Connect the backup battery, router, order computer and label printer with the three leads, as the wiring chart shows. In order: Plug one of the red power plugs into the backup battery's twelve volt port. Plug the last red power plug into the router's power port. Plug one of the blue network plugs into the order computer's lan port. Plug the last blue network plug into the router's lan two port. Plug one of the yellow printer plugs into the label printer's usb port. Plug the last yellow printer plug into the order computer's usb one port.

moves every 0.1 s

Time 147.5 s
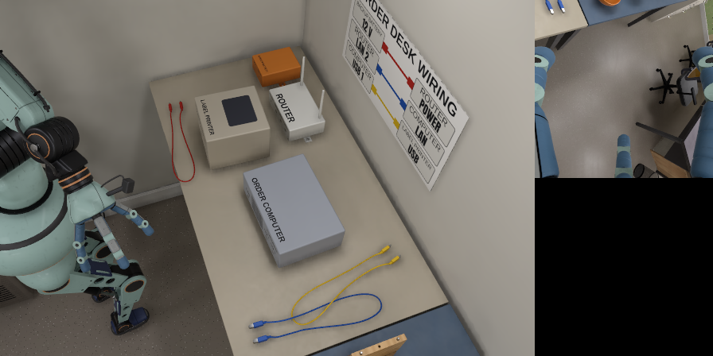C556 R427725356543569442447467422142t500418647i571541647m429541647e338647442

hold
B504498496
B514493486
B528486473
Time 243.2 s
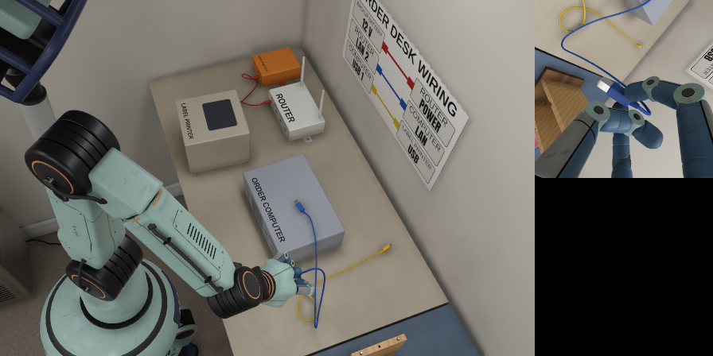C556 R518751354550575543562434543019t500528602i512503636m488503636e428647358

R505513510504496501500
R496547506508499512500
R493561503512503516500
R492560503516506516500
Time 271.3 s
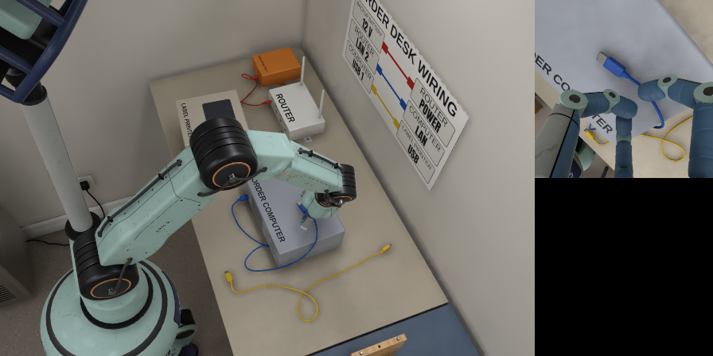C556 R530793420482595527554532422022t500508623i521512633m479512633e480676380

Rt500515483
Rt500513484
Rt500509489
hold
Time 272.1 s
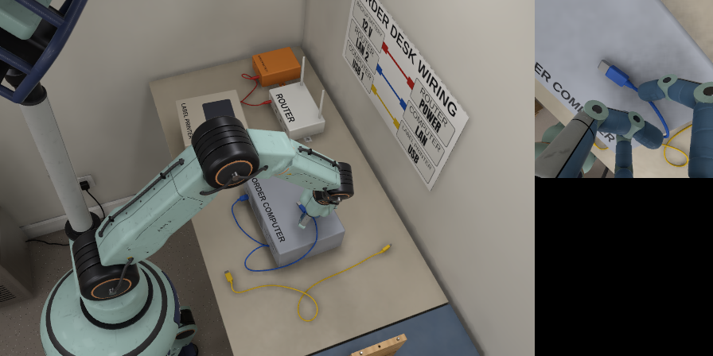C556 R529797423482595526554531422035t500529602i521512633m479512633e481678383

R499518505
R500511500
hold
hold
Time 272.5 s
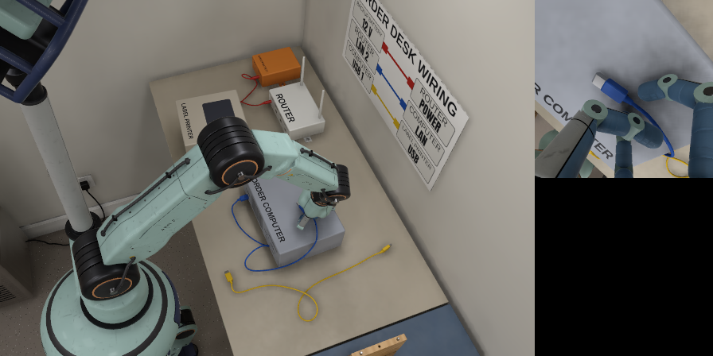C556 R529802425482595525553531421035t500529602i521512633m479512633e483681384

hold
Ri493496502m507496502
hold
Ri493496502m507496501
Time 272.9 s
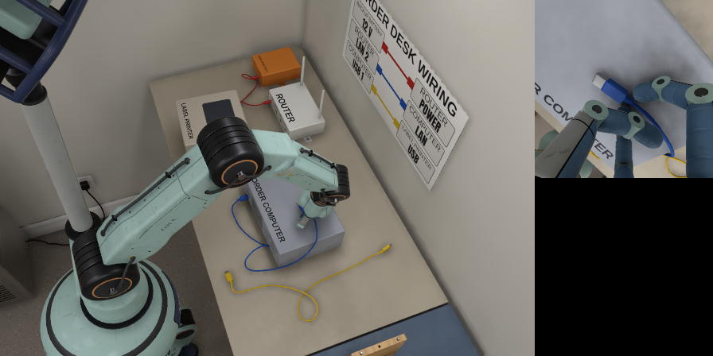C556 R529802425483595525553531421029t500529602i517510634m484509635e483680384

Ri491495499m509495498
Ri491494497m510495497
Ri490494496m510495497
Rt500500499i490495496m510495496
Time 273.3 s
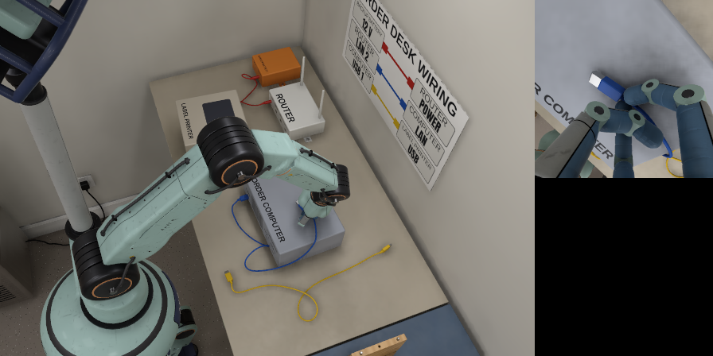C556 R529802425483595525553531421015t500529602i509503634m492504634e483680384

Rt500499498i490496495m511495494
Rm512496493
hold
Ri490499494m511498493
Rt500500501m511499493
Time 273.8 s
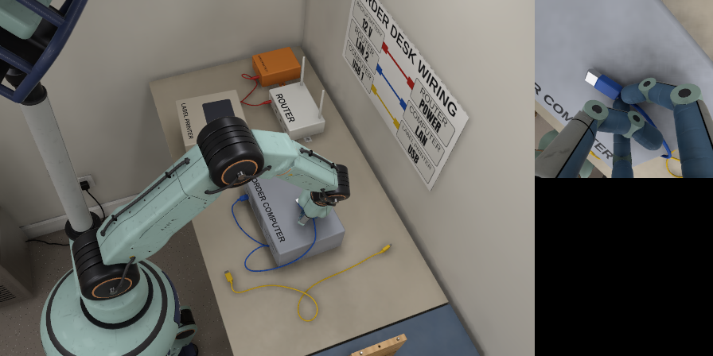C556 R529802425483595525553531421013t500528600i509501634m493501634e483680384

R500499500
R500491500
R500482500
R499475500
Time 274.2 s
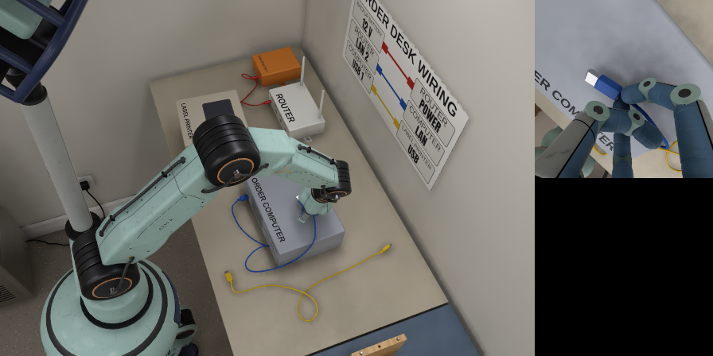C556 R529796425483595526553531421013t500528601i509501634m493501634e481678383

R499474500
R500483501
hold
hold
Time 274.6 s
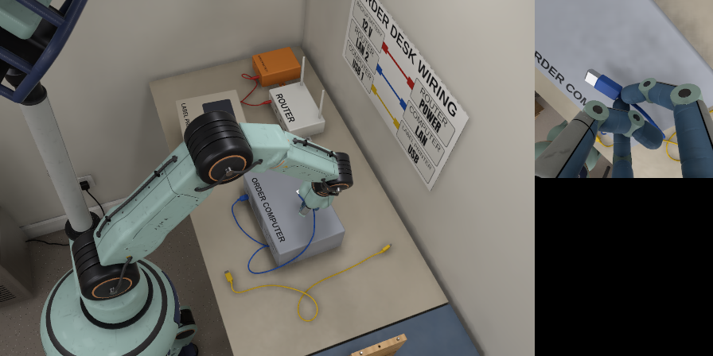C556 R528791425483595525553531421013t500528601i509501634m493501634e478675382

hold
R500495499500493500500
R499490500500485500500
R497485501500478500500
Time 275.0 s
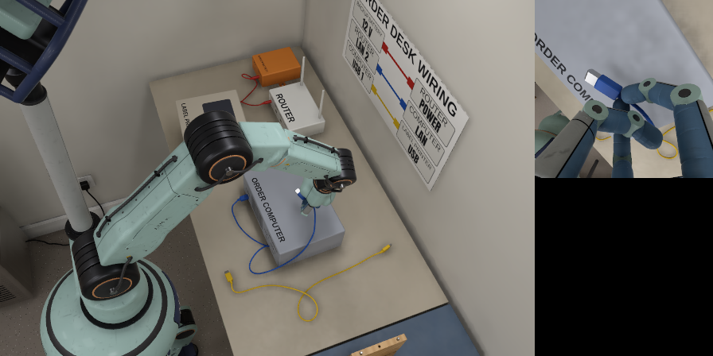C556 R528788425479595523565531430013t500528602i509501634m493501634e478675382

R495481501499472500500
R493480501499470501500
R491480503499469501500
R490481504500469500500
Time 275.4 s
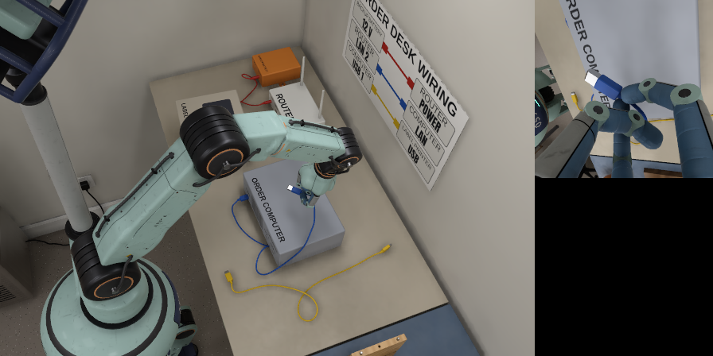C556 R524779425472595510589530466013t500528601i509501634m493501634e476674385

R489482504500469500500
R487483504499469501500
R487483504499469500500
R487483504500470500500
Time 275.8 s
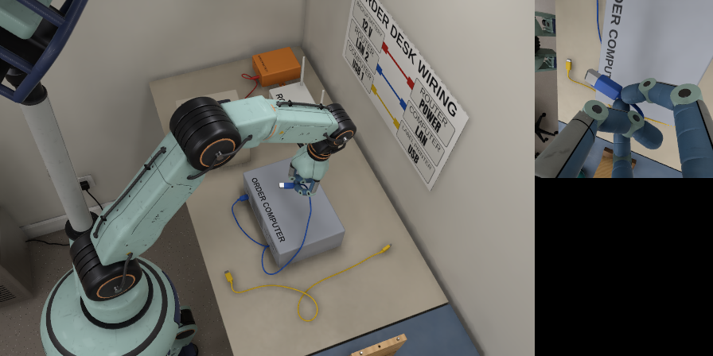C556 R520772426471596497595529504013t500528601i509501634m493501634e472672388

R485483505499469500500
R485485506499469500500
R486485506500470500500
R485485507500470500500
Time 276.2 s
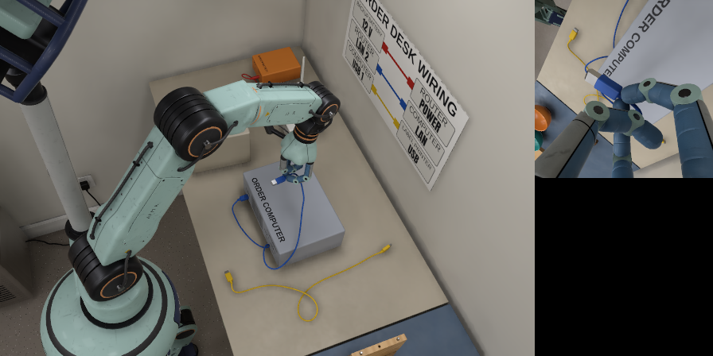C556 R513764429477596483581529552013t500528601i509501634m493501634e466668390

R485485510499469500500
R485487513499469500500
R487488515500470500500
R487490517500469500500
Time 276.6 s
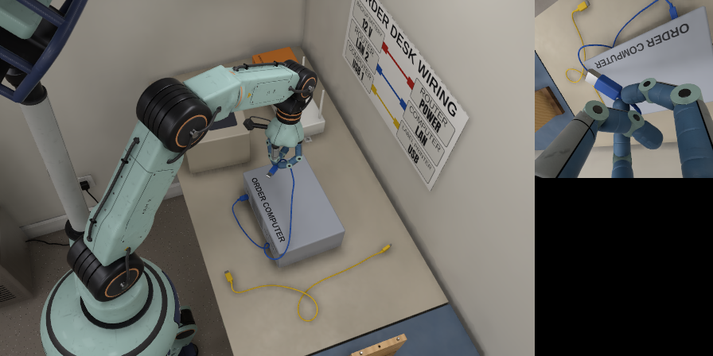C556 R507759434488596474548529583013t500528601i509501634m493501634e459665393

R488492519500469500500
R489494521500470500500
R490495524500469500500
R492498526501469499500
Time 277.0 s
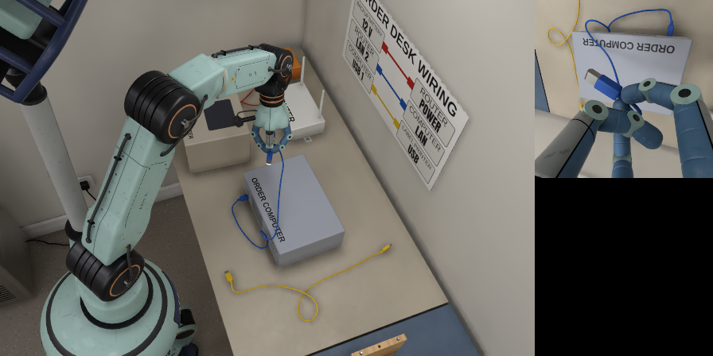C556 R503756443500596471511529595013t500528601i509501634m493501634e454664397

R494500527501469499500
R494501528500470500500
R495502529501470500500
R496504531501470500500
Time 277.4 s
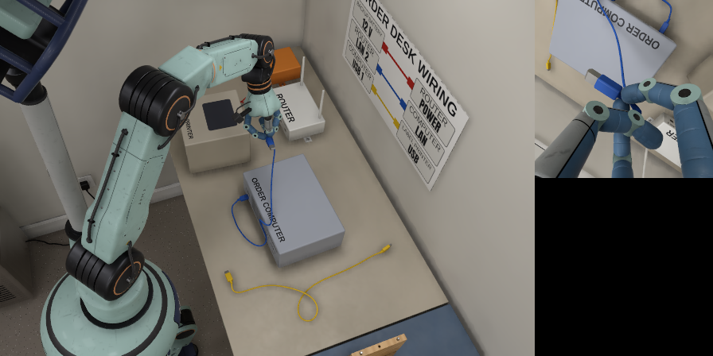C556 R500757457515596476462528588013t500528601i509501634m493501634e450665401

R496505533501469500500
R497506534502469500500
R497508534502469500500
R497508536501469500500
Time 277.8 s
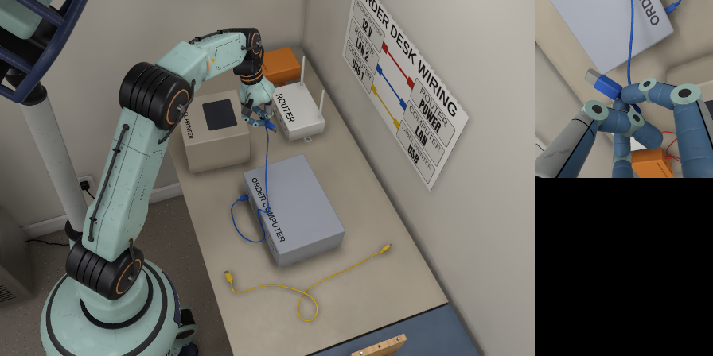C556 R499760472524596486426527562013t500528601i509501634m493501634e449668407

R497509539501469500500
R497512542502469500500
R498515544502469500500
R499518547502469500500
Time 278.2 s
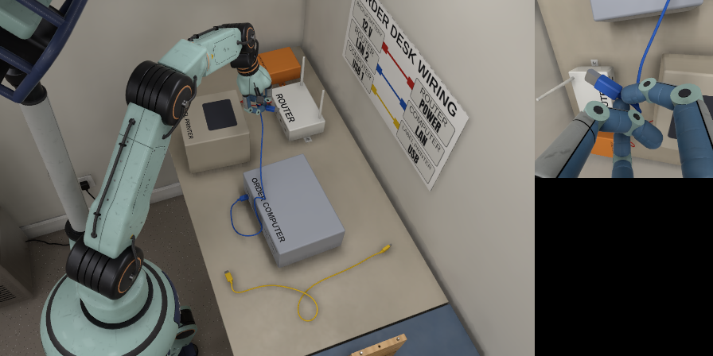C556 R498765491527596499406527521013t500528601i509501634m493501634e449674415

R501523551502470501500
R502532551502472501500
R503542547503474501500
R503551537503479501500
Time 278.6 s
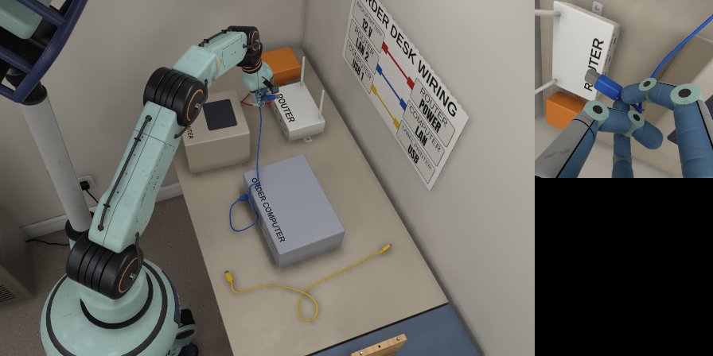C556 R499781512523597512405525482013t500528601i509501634m493501634e452690427

R503559526502484501500
R502562515502490501500
R501560508502494501500
R501543503502497501500
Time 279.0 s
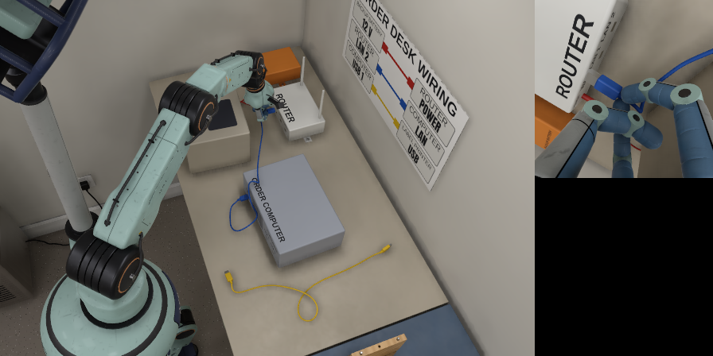C556 R499806519520597516408524469013t500528602i509501634m493501634e455708435

R501525500
R500510499
hold
R500501500
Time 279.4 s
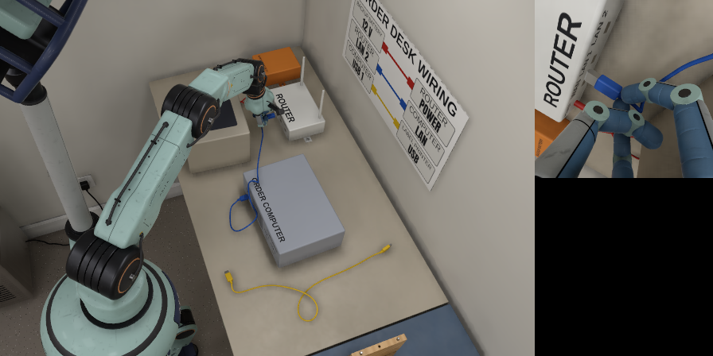C556 R499810519519597517408524469013t500528601i509501634m493501634e456711436

hold
R501502498
R504508493501500500500
R507516488502500501500
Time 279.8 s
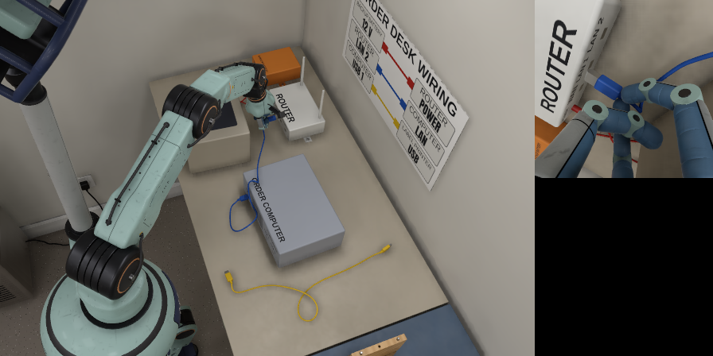C556 R500813517519597518408524469013t500528601i509501634m493501634e457711436

R509520485
R509519486501500501500
R508516488502500501500
R505512491
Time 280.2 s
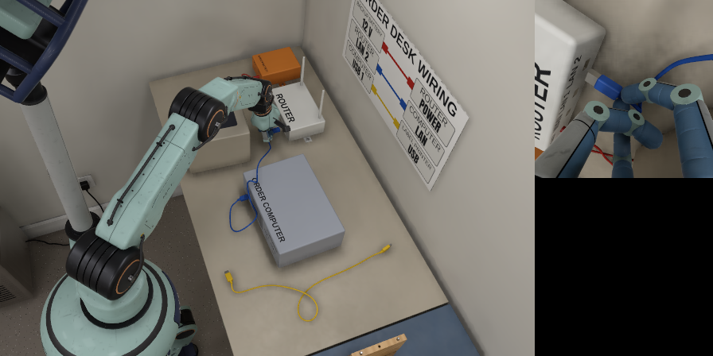C556 R504821511518596520407523470013t500528602i509501634m493501634e461711434

R503506495
hold
hold
hold
R500500501
